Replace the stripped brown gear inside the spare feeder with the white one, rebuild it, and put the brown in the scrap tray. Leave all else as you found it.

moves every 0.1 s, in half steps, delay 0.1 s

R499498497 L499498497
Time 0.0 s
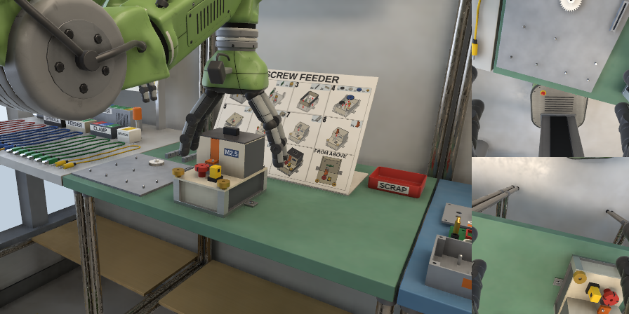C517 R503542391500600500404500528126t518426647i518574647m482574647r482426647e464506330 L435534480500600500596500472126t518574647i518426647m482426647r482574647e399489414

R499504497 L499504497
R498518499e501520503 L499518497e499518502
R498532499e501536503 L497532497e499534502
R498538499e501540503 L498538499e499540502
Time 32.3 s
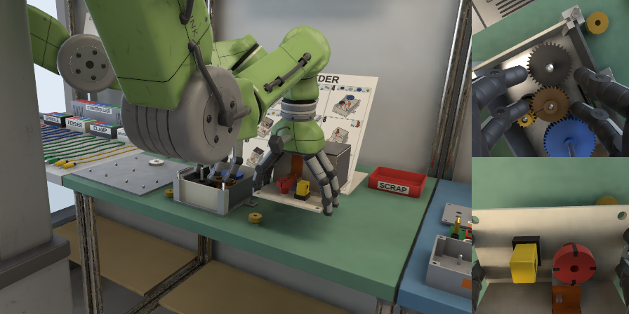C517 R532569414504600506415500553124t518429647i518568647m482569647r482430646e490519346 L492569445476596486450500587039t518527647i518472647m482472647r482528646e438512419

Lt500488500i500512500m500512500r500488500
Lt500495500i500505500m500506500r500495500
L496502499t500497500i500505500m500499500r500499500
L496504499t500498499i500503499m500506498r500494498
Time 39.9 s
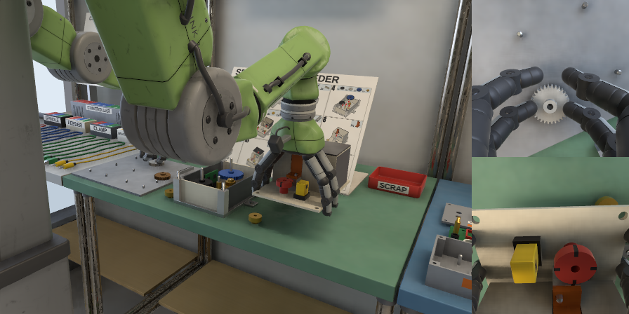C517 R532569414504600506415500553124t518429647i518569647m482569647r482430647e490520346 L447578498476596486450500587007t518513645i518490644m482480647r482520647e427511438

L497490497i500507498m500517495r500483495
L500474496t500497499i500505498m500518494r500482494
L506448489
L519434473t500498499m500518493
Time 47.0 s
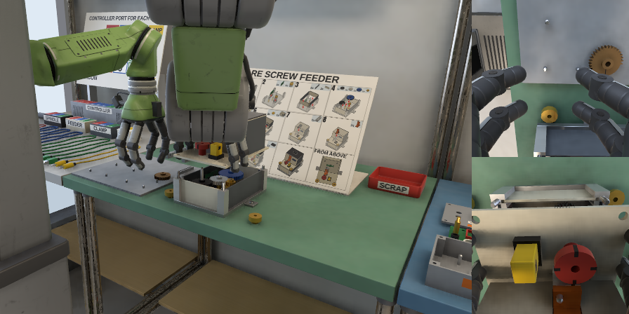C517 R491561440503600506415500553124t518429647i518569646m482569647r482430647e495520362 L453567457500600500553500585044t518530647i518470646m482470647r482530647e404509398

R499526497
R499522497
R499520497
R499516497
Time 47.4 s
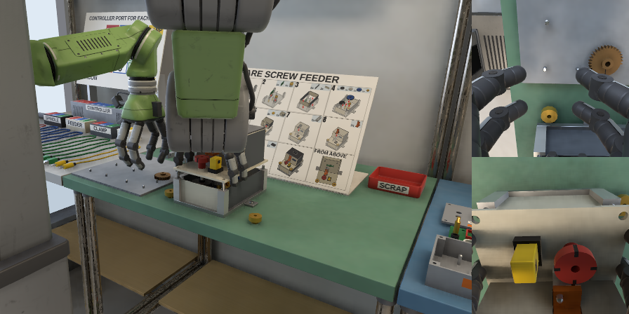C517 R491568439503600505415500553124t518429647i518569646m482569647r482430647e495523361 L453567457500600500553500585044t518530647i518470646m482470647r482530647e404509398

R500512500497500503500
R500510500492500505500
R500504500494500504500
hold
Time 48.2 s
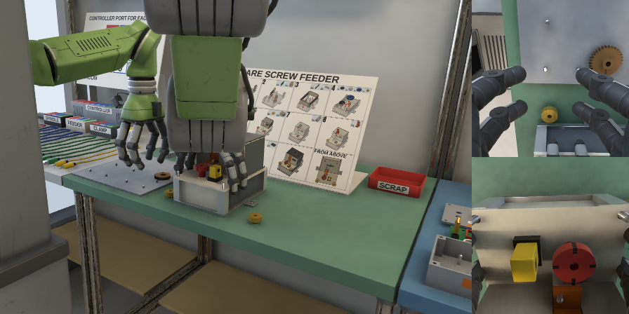C517 R491572440500600500415500553125t518429647i518570646m482570647r482430647e495523364 L453567457500600500553500585044t518530647i518470646m482470647r482530647e404509398

R499496497t500499500i500501500m500501500r500499500
R499482497t500499500i500501500m500501500r500499500
R500464496t500498500i500502501m500502501
R495450490t500492497i500509497m500508497r500492497 Le502510501
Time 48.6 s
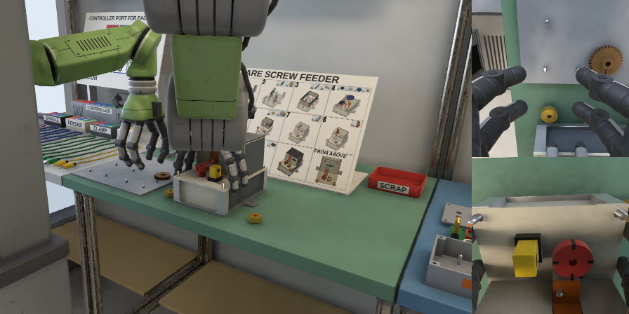C517 R491569440500600500415500553126t518426646i518572646m482573646r482427646e495522364 L453567457500600500553500585044t518530647i518470646m482470647r482530647e404509398

R492444482t500493496i500509496m500508496r500492496
R487450478i500506496
R487462478i500503498
R491478484
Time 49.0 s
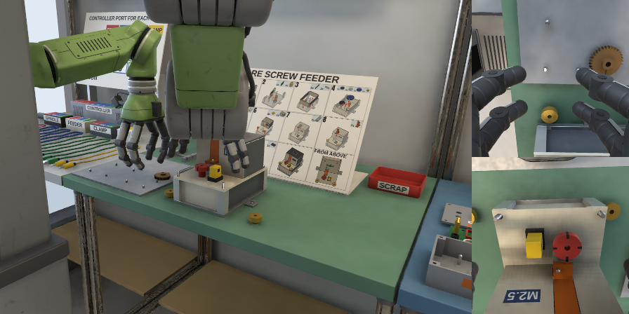C517 R489558436500600501415499553126t518419643i518581643m482580643r482419643e495518362 L453567457500600500553500585044t518530647i518470646m482470647r482530647e404510398

hold
R498498499
hold
R503500497500496500500t500504503i500496502m500497502r500503502 Lt500497500i500503500m500503500r500497500
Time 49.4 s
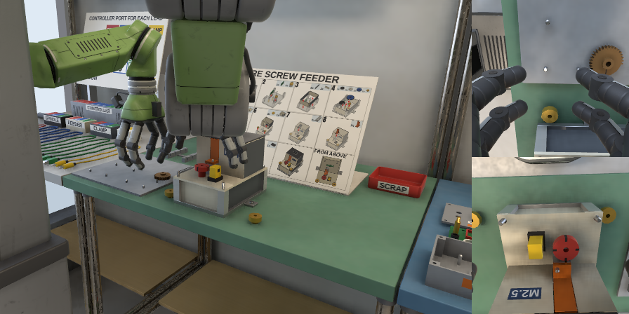C517 R488557435500600501415499553126t518419642i518582642m482581643r482419642e495517361 L453567457500600500553500585044t518530647i518470646m482470647r482530647e404510398

R520500482500482500500t500509504i500491504m500492504r500508504 Lm500504499r500496499
R538500467500468500500t500512504i500487504m500488504r500512504 Lt500494499i500509498m500509498r500491498
R552500458500458500500t500510502i500489503m500488503r500512503 Lt500499500i500501500m500501500r500499500
R558500453498452499500i500490501m500490501r500510501 L503498497t500496499i500506499m500505499r500494499
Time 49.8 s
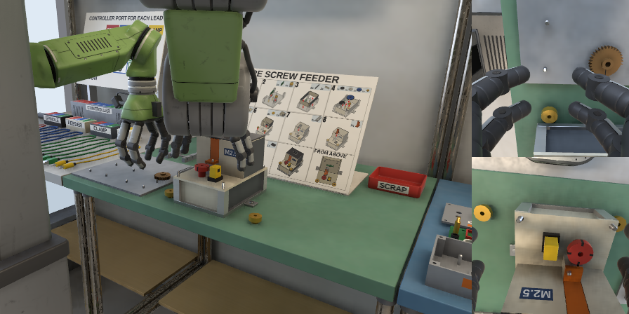C517 R494557431499600501408499539126t518429646i518572646m482572646r482427646e495516358 L453567457500600500553500585035t518526646i518475646m482475645r482525646e404510398

R561500450499450497500i500489500m500488500r500511500 L515500489t500501500i500498501m500498501r500502501
R561500452499450497500t500501500i500488500m500489500r500512500 L529504481i500498501m500498501
R561502452499450497500t500505500i500488500m500489500r500512500 L537506475t500502501r500503501
R557508455498452499500t500510500i500488500m500488500r500512500 L540506474
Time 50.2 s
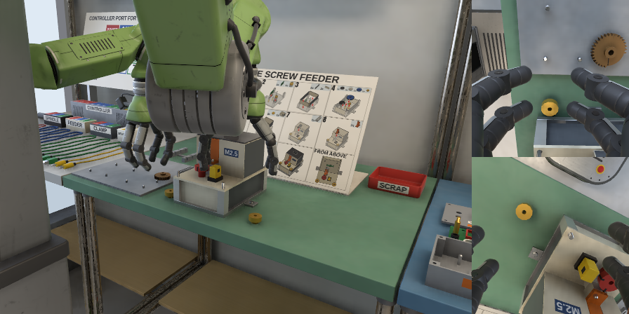C517 R508557420499600500400499499107t518434647i518557647m482557647r482443647e494512346 L458568453500600500553500585036t518526646i518474647m482474646r482525646e404511399

R546530464500460500500t500511500i500488500m500488500r500512500 L537506475
R533548474501472498500t500510500i500488500m500489500r500512500 L532504478
R516552485499486497500t500509500i500488500m500488500r500512500 L519504488
R505544493t500509500i500488500m500488500r500512500 L506502496
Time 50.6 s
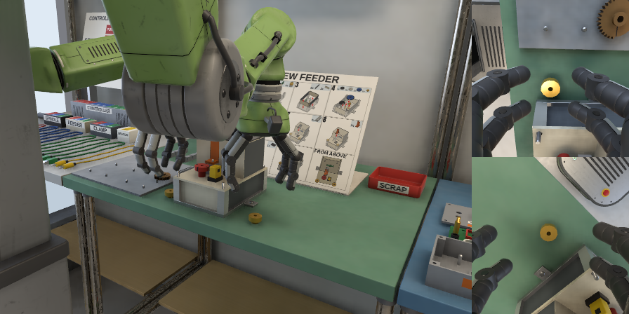C517 R516564414499600500403499478083t518446647i518545647m482545647r482455647e492513343 L465569449500600500553500585037t518527647i518474647m482474647r482526647e405512401

R500526500501500498500t500509500i500488500m500488500r500512500
Rt500510500i500488500m500488500r500512500 L498498499
Rt500510500i500495500m500494500r500506500
Rt500510500i500495500m500495500r500505500
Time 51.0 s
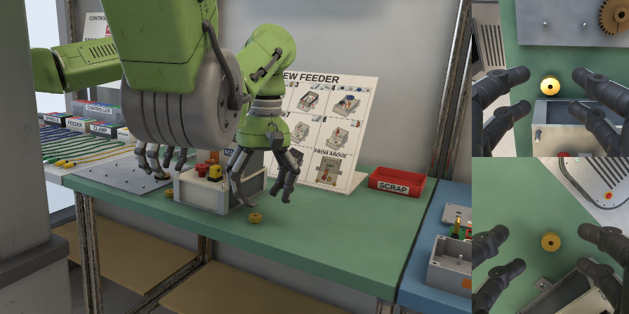C517 R516569414500600500403500477058t518457647i518531647m482532647r482469647e491515342 L465569449500600500553500585037t518527647i518474647m482474647r482526647e405512401

Rt500512500i500496500m500496500r500504500
Rt500512500
Rt500506499i500490498m500489498r500510498
Rt500501500i500499500m500499500r500501500
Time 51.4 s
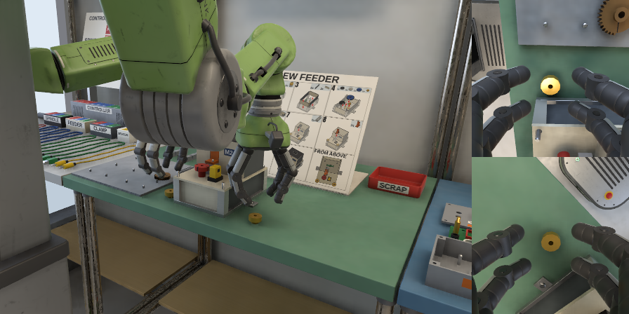C517 R516569414500600500403500477037t518472647i518526646m482526647r482474646e491515342 L465569449500600500553500585037t518527647i518474647m482474647r482526647e405512401

R498514499t500502500i500501500 L500514500
R498534499t500502500 L501534498
R500544500 L501544498
R500542500 L500542500500498500500
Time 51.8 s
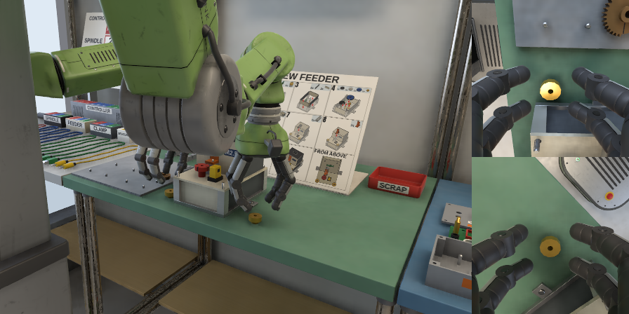C517 R516573414500600500403500477037t518473647i518526646m482526647r482474647e491516342 L465573449500600500553500585037t518527647i518474647m482474647r482526647e405514401

R501536498 L500536500
R499530497 L500530500
R498520499 L499520497
hold
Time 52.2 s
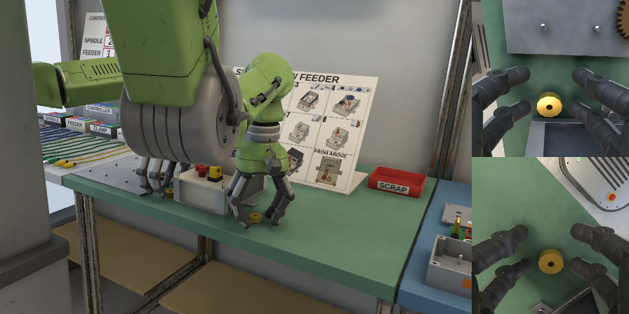C517 R516581414500600499403500477037t518473646i518526646m482526647r482474647e491519341 L465581449500600500552500585037t518527647i518474647m482474647r482526647e405517402

hold
L500498500
Rt500501500i500499500m500499500r500501500 Lt500498500i500501500m500501500r500499500
R501500498t500506500i500494500m500493500r500507500 L500500500t500493500i500507500m500507500r500493500
R501502498t500512500i500488500m500488500r500512500 L498502499t500488500i500512500m500512500r500488500
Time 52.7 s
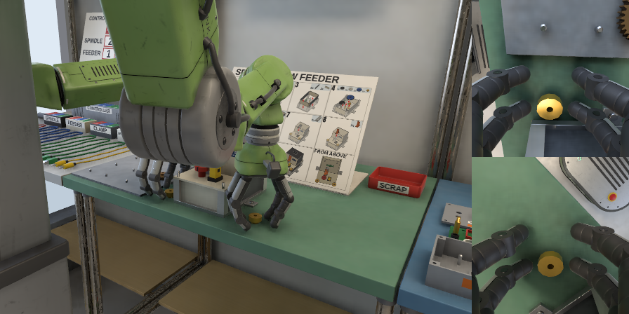C517 R516581414500600500403500477034t518475646i518525646m482525647r482475647e491519341 L465581449500600500552500585033t518524647i518475647m482475647r482525647e405517402

Rt500506500i500495500m500495500r500505500 Lt500498499i500503499m500503499r500497499
Rt500504499i500494498m500493498r500506498 Lt500494498i500509497m500508497r500492497
Rt500504498i500491497m500489496r500510496 Lt500493497i500511496m500512496r500488496
Rt500506498i500490497m500488496r500512496
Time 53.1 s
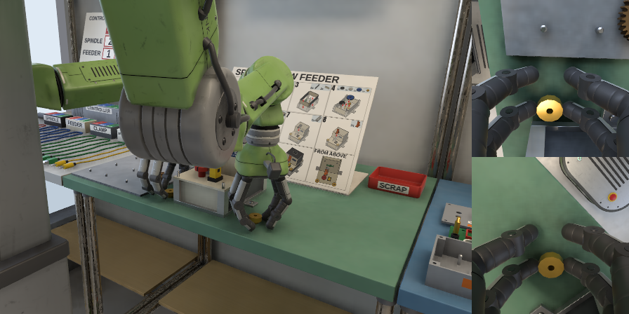C517 R516581414500600500403500477017t518483646i518516645m482519647r482481646e491519341 L465582449500600500552500585014t518516645i518486645m482481646r482518646e405517401

Ri500493498m500489496r500511496 Li500507498m500511497r500489497
Rt500502499 Li500502499
R498482499 L501482498
R498458499 L501460498
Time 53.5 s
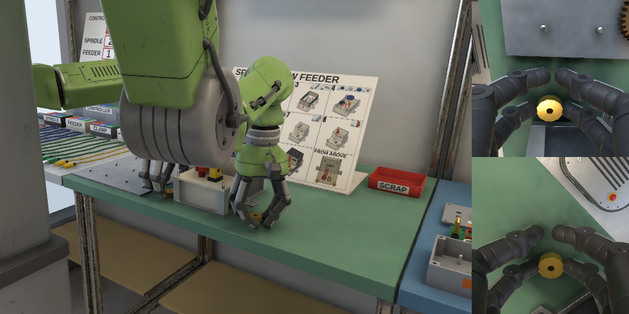C517 R516581414500600500403500477005t518488644i518509643m482518646r482482646e491519341 L465581449500600500552500585003t518511644i518492643m482482646r482518646e405517401

R500438500 L500440500
R500428500 L500430500500502500500
R497424501500502500500 L500426500500500500500
R493424502 L501426498499494502500
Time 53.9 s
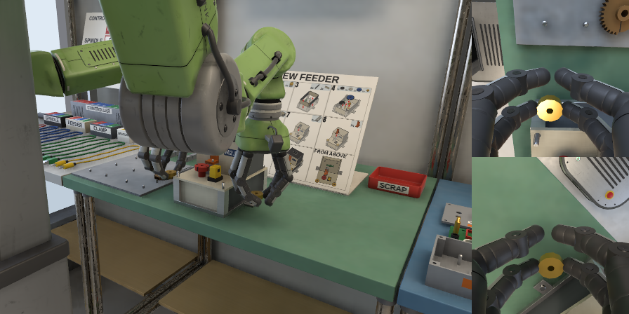C517 R516568414500600500403500477005t518488644i518509643m482518646r482482646e491516342 L465568449500600500553500585003t518511644i518492643m482482646r482518646e405513401

R476444508 L506442485499468502500
R453468517e512482507 L514466469500436500500
R440488522 L517486460500418500500
R438496524 L520496458497412501500
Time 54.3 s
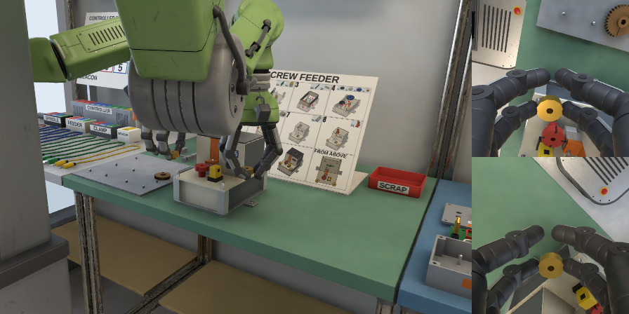C517 R507558417501600500403501478005t518488644i518509643m482518646r482482646e493511343 L468558444500600501516499599003t518511644i518492643m482482646r482518646e405511402

R448510519 L515508465497428501500
R468520511 L508520478500454500500
R485518505 L504520489500476500500
R496508500
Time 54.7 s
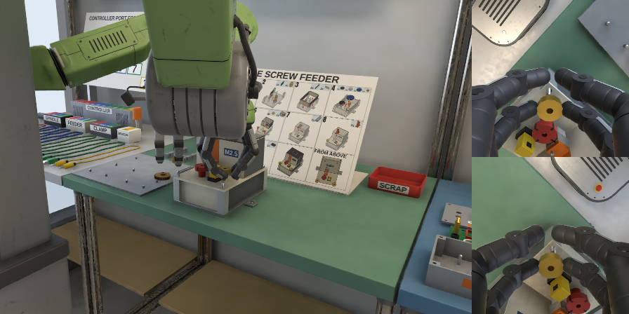C517 R500561420501600499402500478005t518488644i518509643m482518646r482482646e495513345 L470561439499600500479499598003t518511644i518492643m482482646r482518646e404514403

R498502499
hold
hold
hold
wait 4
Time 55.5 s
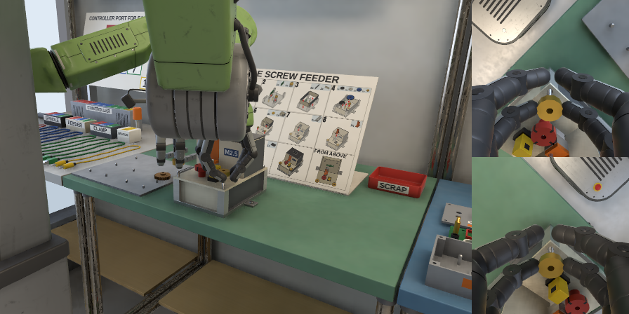C517 R500561420500600500402500478005t518488644i518509643m482518646r482482646e495514345 L470561439500600500478500597003t518511644i518492643m482482646r482518646e404515403

hold
R501504498 L499506497
R501510496 L499512497
R500514496 L498514499
R499514497 L500514500499500497500
R498512499 L500514500
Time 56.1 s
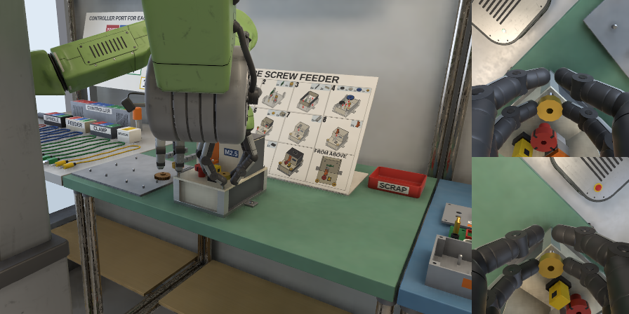C517 R500564420500600500402500478005t518488644i518509643m482518646r482482646e495515344 L470564439500600500478500598003t518511644i518492643m482482646r482518646e404516403

R500510500 L498512499
R500506500 L499506497
hold
hold
